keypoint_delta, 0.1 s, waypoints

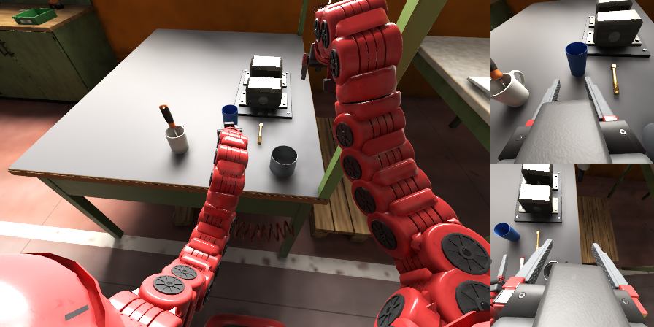R 216 304 583, 20 75 63, 97 -7 -23, 80. L -66 531 621, -12 49 86, 99 3 13, 50. Camera 663, 0 77 64, 100 0 0

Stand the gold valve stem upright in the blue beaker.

R500500500 L579536547543546452542550480
